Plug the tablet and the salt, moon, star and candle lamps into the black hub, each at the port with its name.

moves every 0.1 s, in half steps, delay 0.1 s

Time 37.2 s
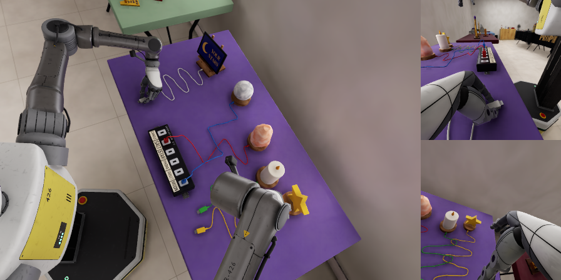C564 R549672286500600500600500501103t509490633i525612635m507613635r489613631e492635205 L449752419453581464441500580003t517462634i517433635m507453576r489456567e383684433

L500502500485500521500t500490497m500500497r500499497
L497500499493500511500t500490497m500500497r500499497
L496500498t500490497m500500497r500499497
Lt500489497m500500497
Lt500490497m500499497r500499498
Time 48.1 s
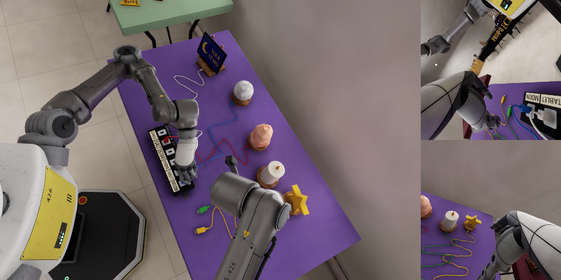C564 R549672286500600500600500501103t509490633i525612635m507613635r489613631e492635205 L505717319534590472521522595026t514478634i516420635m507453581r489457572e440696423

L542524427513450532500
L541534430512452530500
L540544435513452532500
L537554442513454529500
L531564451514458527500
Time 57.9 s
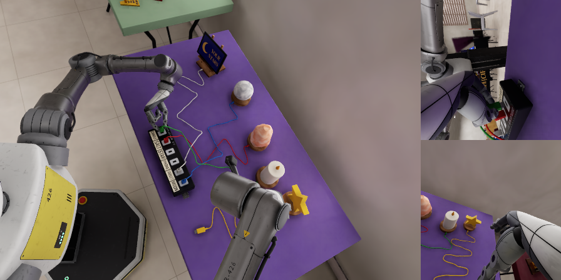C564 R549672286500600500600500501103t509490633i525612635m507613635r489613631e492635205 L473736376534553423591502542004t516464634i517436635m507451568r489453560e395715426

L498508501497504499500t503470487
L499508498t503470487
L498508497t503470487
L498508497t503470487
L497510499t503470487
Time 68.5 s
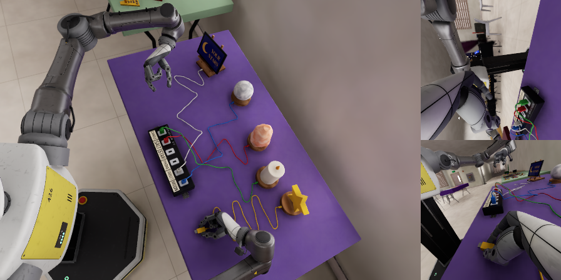C564 R519752278428566479473500596004t516536634i517565635m507548573r489544564e492709224 L472705404532552421592503540026t514479634i516420635m506453580r489457571e397678434

R494500499t500511497m500500497
Rt500511497m500500497r500501498
Rt501514495i502485495m500501498
Rt502524491i504475490m500501500r500501500
R496496498t503531486i505469485
R497486499t503531486
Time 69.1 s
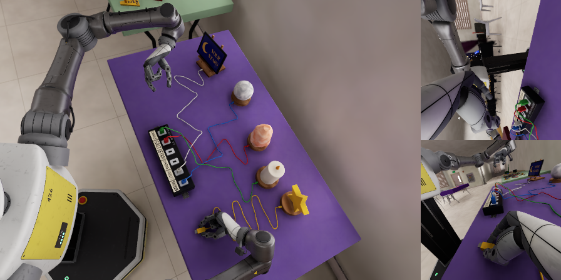C564 R519752278428566479472500596004t516536634i517565635m507549568r489546561e492709224 L472705404532552421592503540026t514479634i516420635m506453580r489457571e397678435

R499472503503498501500t503531486i505469485m500500499r500501499
R505452511508494498500t503531487
R506434522515490493500t503531487e513456520
R503426536528482488500t503531487e515448524
R501428547536474482500t503531487e511448533
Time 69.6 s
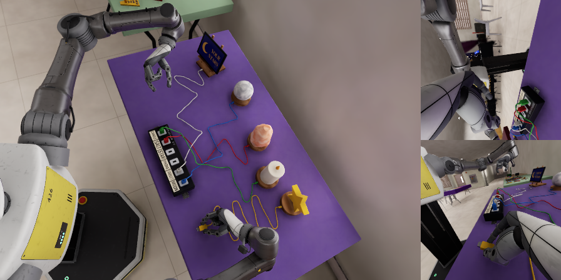C564 R520743281430569480469496595003t516537634i518565635m507549568r489547560e494704225 L472705404532552421592503540026t514479634i516420635m506453580r489457571e397677435

R494436555542472481500t503531487e511458538
R490442560542470481500t503531487e506464544
R485450563544470480500t503531487e503474547
R483458567544470480500t503531487e496480551
R478462567545470482500t503531487
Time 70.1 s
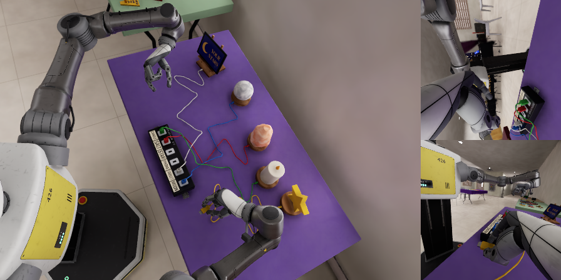C564 R521729294444583490447474580003t516537634i518565635m507549568r489547560e496693232 L472705404532552421592503540026t514479634i516420635m506453580r489457571e397677435

R476468569542470481500t503531487
R474472568542472481500t503531487
R472476569544472480500t503531487
R468480567544470480500t503531487
R465484569544470480500t503531487
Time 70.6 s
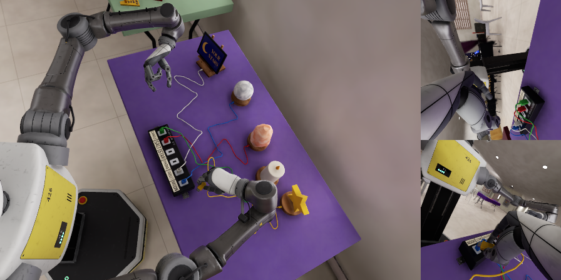C564 R515721315460591514421459546003t516537634i518565635m507549568r489547560e495690243 L472705404532552421592503540026t514479634i516420635m506453580r489457571e397677435

R463488565544470480500t503531487
R461492566544470480500t503531487
R459496563544470480500t503531487
R455500561544470480500t503531487e490498530
R453504557544470480500t503531487e493494523
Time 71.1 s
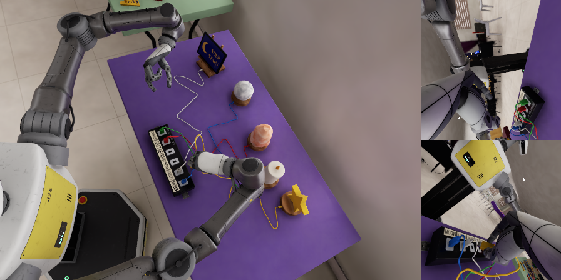C564 R507719333469586540407463506003t516537634i518565635m507549568r489547560e492690253 L472705404532552421592503540026t514479634i516420635m506453580r489457571e397677435

R453508553546470479500t503531487e496494517
R449518548546470479500t503531487e495500508
R446524542544470480500t503531487e496504509
R447532532541472482500t503531487e497508502
R450538521536476485500t503531487e497516495
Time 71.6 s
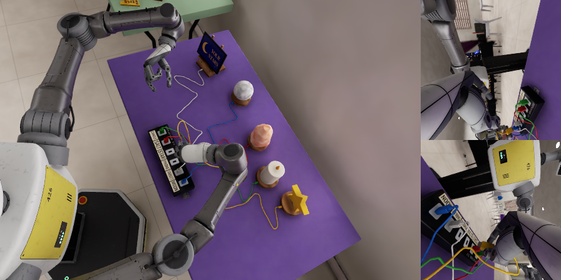C564 R494722348469571563406485470003t516537634i518565635m507549568r489547560e491689255 L472705404532552421592503540026t514479634i516420635m506453580r489457571e397677435

R456546508523486491500t504532486
R465548500t504532486
R477540498t504532486
R488526496t504532486
R495512496t504532486
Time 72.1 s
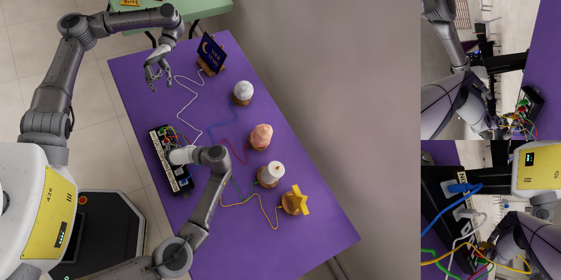C564 R485733352466562570409498458003t516537634i518565635m507549568r489547560e491695252 L472705404532552421592503540026t514479634i516420635m506453580r489457571e397677434

R498504497t504532486
Rt504532486
Rt504532486
Rt504532486
Rt504532486
Rt504532486
R499502498504498502500t504532486
R500506496509498506500t504532486e496508505
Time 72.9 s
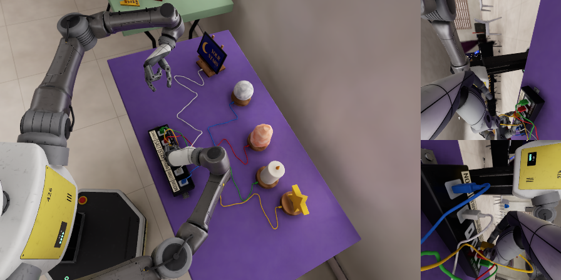C564 R484735352466562570409497458003t516537634i518565635m507549568r489547560e491696252 L472705404532552421592503540026t514479634i516420635m506453580r489457571e397677434

R500508496511498507500t504532486
R500506496513498506500t504532486
R498506497511498507500t504532486e496510505
R498506497509498506500t504532486
R498508497t504532486
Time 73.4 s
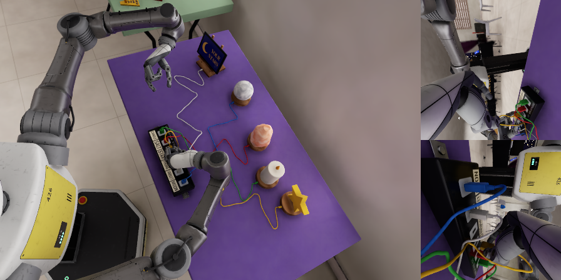C564 R484736351461554575410496456003t516537634i518565635m507549568r489547560e490699251 L472705404532552421592503540026t514479634i516420635m506453580r489457571e397677434

R496508498t504532486e498498508
R497508499502500499500t504532486e501490509
R499508498t504532486e500494512
R499510498t504532486e498496508
R497510499t504532486e498496508
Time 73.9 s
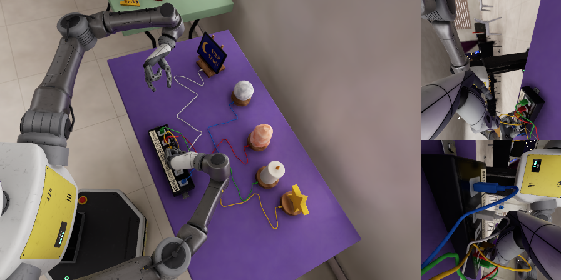C564 R484738351460551576411496455003t516537634i518565635m507549568r489547560e490699252 L472705404532552421592503540026t514479634i516420635m506453580r489457571e397677434

R497512499t504532486e497498511
R497514499t504532486e496500509
R497514499t504532486e496500509
R497514499t504532486e497500511
R499498498t504532486e498504508
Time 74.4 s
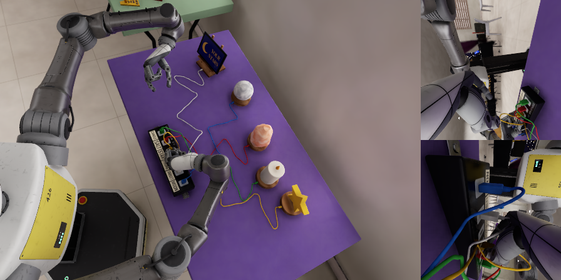C564 R484740351460551576411496456003t516537634i517565635m507549568r489547560e491697252 L472705404532552421592503540026t514479634i516420635m506453580r489457571e398677434

R497498499t504532486e499502506
Rt504532486e497506507
Rt503532486
Rt503532486 L496498498
Rt503532486
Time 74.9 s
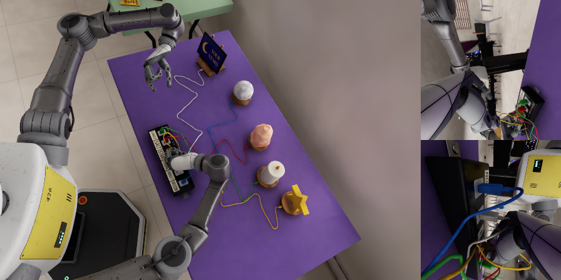C564 R485740351460551576411496456003t516537634i518565635m507549568r489547560e491697252 L472705404532552421592503540026t514479634i516420635m506453580r489457571e398677435

Rt503532486
R497498499t503532486
R497496499t503532486
Rt503532486
Rt504532486
Rt504532486
Rt504532486
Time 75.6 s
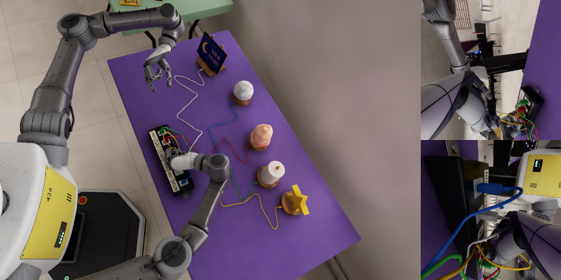C564 R484740351460552576410496456003t516537634i518565635m507549568r489547560e491696252 L472705404532552421592503540026t514479634i516420635m506453580r489457571e397677435

Rt503531486
R497498499t502524490i503476489m500499501r500499501
R497500499t499503498i500496498m500501504r500498505
Rt497483500i498516500m500497509r500497509
R498502497t496477501i495520500m500499508r500499507
R500498496t497478500i497521500m499500507r500499506
R500496493t498490500i498509500m499501504
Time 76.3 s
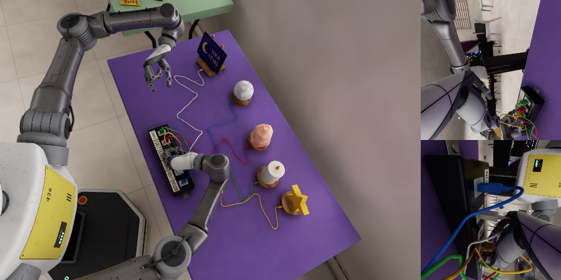C564 R484740351460551576410496456021t514525634i518578635m507546576r489544568e491697252 L472705404532552421592503540026t514479634i516420635m506453580r489457571e397677434

R502486487t500498500i499502500m500500503
R504474483t500501500i500499500
R509454476i500499500
R512436469
R516416462
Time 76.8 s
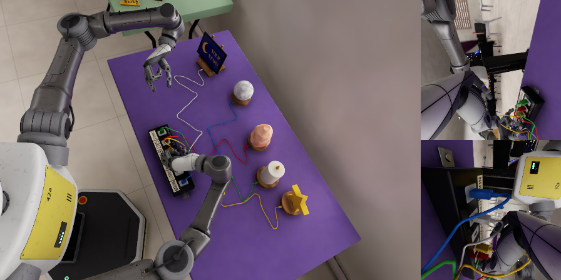C564 R486735348460552576410496456035t513516634i516586635m507547580r489544571e493694248 L472705404532552421592503540026t514479634i516420635m506453580r489457571e397677435

R519404458
R518402461
R514408466
R511424472
R509436476
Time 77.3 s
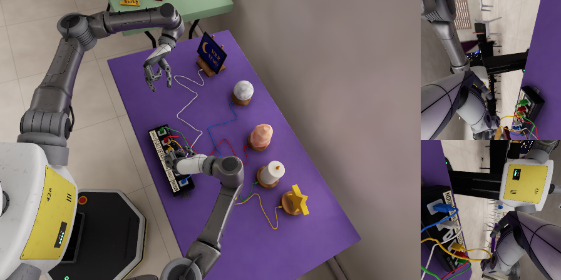C564 R491713339460552576410496456034t513516634i516586635m507547580r489544571e498681238 L472705404532552421592503540026t514479634i516420635m506453580r489457571e397677435

R506454482
R503468489
R499484494
R498492497
R498496497
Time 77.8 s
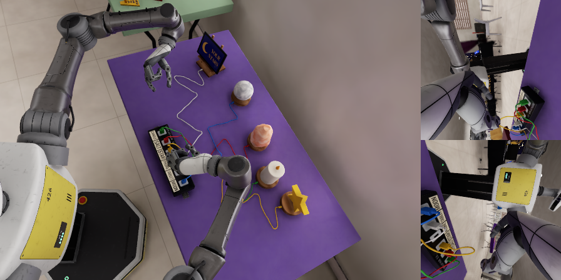C564 R493702336460552576410496456034t513516634i516586635m507547580r489544571e499675235 L472705404532552421592503540026t514479634i516420635m506453580r489457571e397677435

hold
R498498497
hold
hold
hold
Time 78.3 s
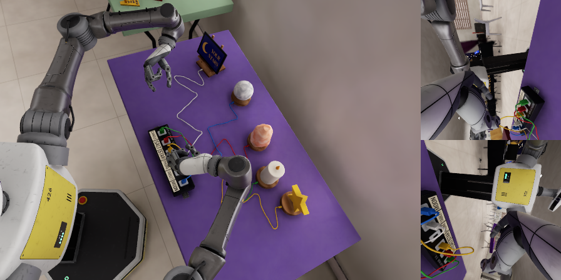C564 R493702335460551576411496456034t513516634i516586635m507547580r489544571e499675235 L472705404532552421592503540026t514479634i516420635m506453580r489457571e397677435

hold
hold
hold
hold
hold
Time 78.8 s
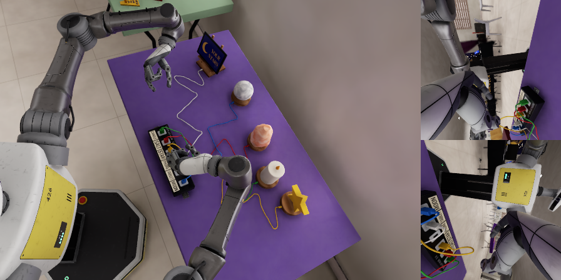C564 R493702335460551576410496456034t513516634i516586635m507547580r489544571e499675235 L472705404532552421592503540026t514479634i516420635m506453580r489457571e397677435

done
